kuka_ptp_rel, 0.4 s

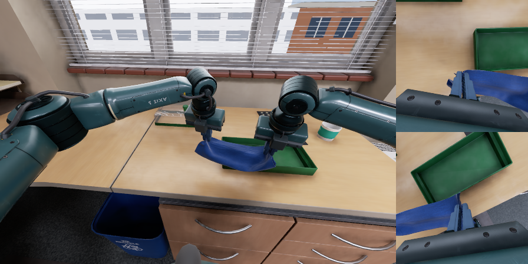R joints 86 55 -75 120 77 -100 86, 442 -239 887, 26 -11 -96, -41 -91 -1, 6. L joints 94 7 -86 78 -98 84 -133, 524 -57 885, 24 -13 -96, -42 -91 2, 4. Torso joints 259. Base. Head -3 36. Camera 117 -4 1203, 81 -4 -59, -5 -100 0

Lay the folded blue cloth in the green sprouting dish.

R: PTP_REL {A1 -0.01, A2 -0.09, A3 -0.03, A4 -0.12, A5 -0.03, A6 0.00, A7 -0.03}
R: GRIP(4.9)
L: PTP_REL {A1 -0.04, A2 0.01, A3 -0.01, A4 -0.10, A5 0.01, A6 -0.04, A7 -0.10}
L: GRIP(4.0)
SET_base({forward -12.4, left -59.7, turn_left 3.98})
